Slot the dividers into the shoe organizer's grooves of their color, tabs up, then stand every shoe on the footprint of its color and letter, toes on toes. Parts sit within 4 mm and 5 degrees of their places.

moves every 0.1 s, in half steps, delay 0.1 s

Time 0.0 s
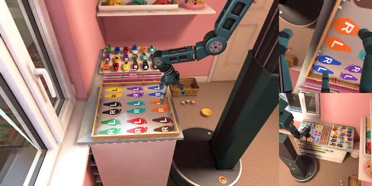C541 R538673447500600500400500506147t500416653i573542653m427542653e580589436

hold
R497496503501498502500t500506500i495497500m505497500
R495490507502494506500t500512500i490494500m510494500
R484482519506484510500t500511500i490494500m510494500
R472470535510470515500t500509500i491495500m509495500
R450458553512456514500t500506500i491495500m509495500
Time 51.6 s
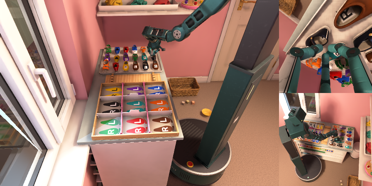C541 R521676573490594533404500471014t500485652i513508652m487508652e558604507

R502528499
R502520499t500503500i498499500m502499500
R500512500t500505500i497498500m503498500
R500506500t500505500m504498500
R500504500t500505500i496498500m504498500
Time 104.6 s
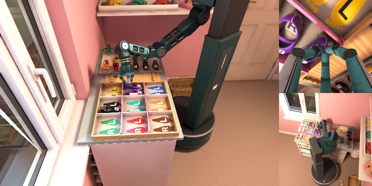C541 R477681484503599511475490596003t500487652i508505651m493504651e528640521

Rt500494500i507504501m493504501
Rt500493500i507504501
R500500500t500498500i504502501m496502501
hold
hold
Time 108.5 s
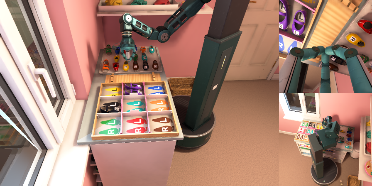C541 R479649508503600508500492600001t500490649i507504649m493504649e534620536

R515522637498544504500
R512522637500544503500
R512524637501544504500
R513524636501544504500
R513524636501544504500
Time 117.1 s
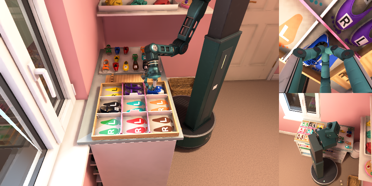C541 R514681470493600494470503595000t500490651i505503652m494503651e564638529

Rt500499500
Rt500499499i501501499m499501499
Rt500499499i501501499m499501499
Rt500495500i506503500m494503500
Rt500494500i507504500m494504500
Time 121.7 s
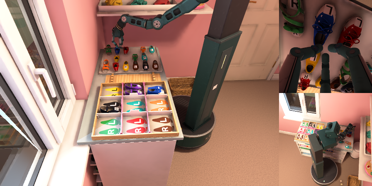C541 R452673604500600499599500486014t500484653i513508652m487508652e531613577

R498502501
hold
hold
R498514501502498499500
R500526503
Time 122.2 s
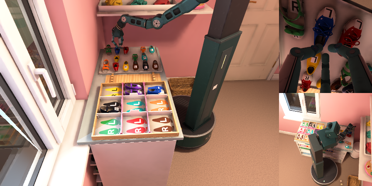C541 R451673604499600500599501485014t500484653i513508652m487508652e530612577

R500532503
R500530503
R500524500
R500518500t500503500i498499500m502499500
R500512500t500506500i496498500m504498500
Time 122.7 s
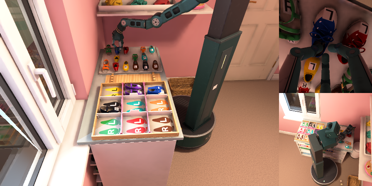C541 R451680605500600500599500486014t500485653i513508652m487508652e529610578

R500506500
R500502500t500501500i496498500m504498500
Ri500500499m504497500
Rt500507497i493496497m506496497
Rt500519490i480488486m519489486
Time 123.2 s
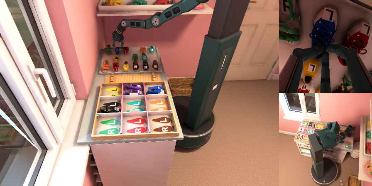C541 R451681605500600500599500486006t500488653i511506653m491505653e529610578

R500496500t500528482i469482474m529483474
R500488500t500530479i467481470m532481470
R500472500t500530479i469482472m530482472
R500460500
R500448500i470482473
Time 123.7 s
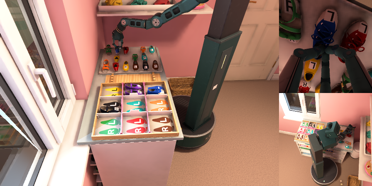C541 R451678605500600500599500486000t500490652i507504651m494504651e529611578

R500444500
R500452500
R500466500
R500482500i471482473m529482473
Ri471481473m529482473
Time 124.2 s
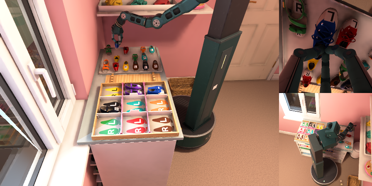C541 R451667605500600500599500486000t500490652i507504651m494504651e530612578

Ri471481473m529482473
Ri471481473m529482473
R500498500i471481473m529482473
R500490500i471481473m528481473e500490500
R500476500i471481473m528481473e500476500
R500460500i471481473m528481473e498460501
R501448502i471481473m528481473e498454501
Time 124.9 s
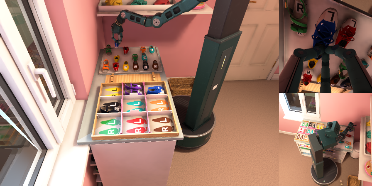C541 R451664605500600500599500486000t500490652i507504651m494504651e530609578

R501442502i472481473m528481473e498452501
R502448499i472480473m528481473e500454500
R502452499t500530479i472480473m528481473e500454500
R502454499i472480473m528481473e500454500
R500454500i472480473m528481473e498452501
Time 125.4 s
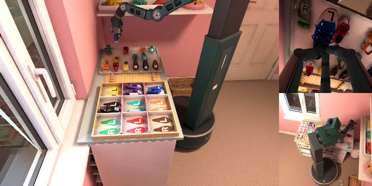C541 R451651605500600500599500486000t500490652i507504651m494504651e530597578

R500462500i472480473m528480473e498452501
R500474500i472480473m528480473e500462500
Ri472480473m527480473e500484500
Ri472480473m527480473
Rt500530478i472480473m527480473
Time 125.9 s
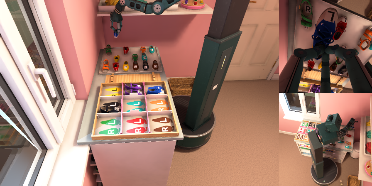C541 R451643605500600500599500486000t500490652i507504651m494504651e530587578

Ri473480474m527480474
Ri473479474m527480474
R500498497500498500500i473479474m527480474
R505496490500494500500i473479474m527480474
R512496474500488500500i473479474m527480474
R522502449500476500500i473479474m527480474
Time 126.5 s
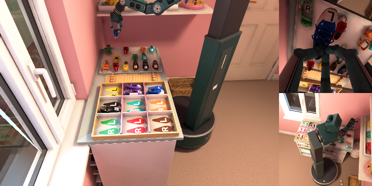C541 R451642604500600500599500488000t500490652i507504651m494504651e530588577

R534510426500464500500i473479474m527480474
R545516404501454502500i473479474m527480474
R551520391501448502500i473479474m527480474
R553524386500446500500i473479474m526480474
R550526386500446500500i473479474m526480474
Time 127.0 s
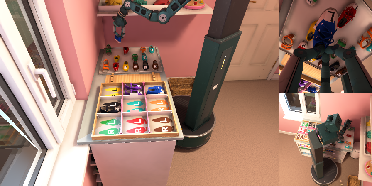C541 R461645584499600501598501521000t500490652i507504651m494504651e540602568

R550528386498446501500i473479474m526480474
R552528388498446501500i474479474m526480474
R552530388497446500500i474479475m526480475
R550530386499446498500i474479475m526480475
R552532388498446501500i474479475m526479475
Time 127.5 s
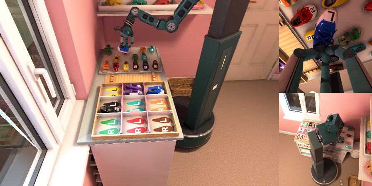C541 R474652554497600500576502565000t500490652i507504651m494504651e552612557

R552534388498446501500i474479475m526479475
R551536391498448501500i474479475m526479475
R547534394498450501500i474479475m526479475
R541532410497458500500t500531478i474479475m526479475
R533528430497466500500i474479475m525479475
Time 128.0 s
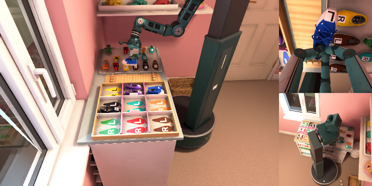C541 R487661526496600499538503592000t500490652i507504651m494504651e561616549

R521522456497478500500i474479475m525479475
R512514477500488500500i474479475m525479475
R505506490i475479475m525479475
Ri475479475m525479475
R500500500497500500500t500531477i475478475m525479475
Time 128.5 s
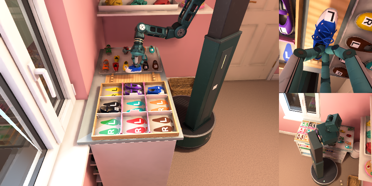C541 R492666515497600498520503598000t500491652i507504651m494504651e562616546

Ri475478475m525479475
Ri475478476m525479476
R498508501i475478476m525479476
R500526500501500502500i475478476m525479476
R500544500i475478476m525479476
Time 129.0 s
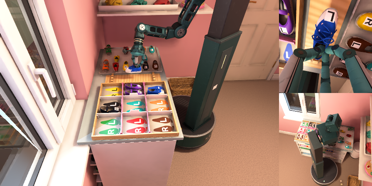C541 R492667515497600497520504598000t500491652i507504651m494504651e562616546

R502550499i475478476m524479476
R500544500i475478476m524479476
R500534500i476478476m524479476
R501526502i476478476m524479476
R501518502i476478476m524479476
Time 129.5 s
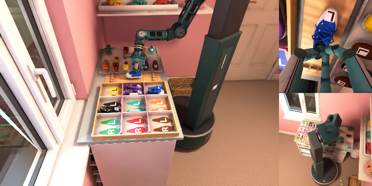C541 R492678514497600497520503598000t500491652i507504651m494504651e563617546

R500512500i476478476m524479476
R500506500i476478476m524479476
R500504500t500520488i484487488m516487488
Rt500504498i497497498m503497498
Rt500499500i501500500m499500500
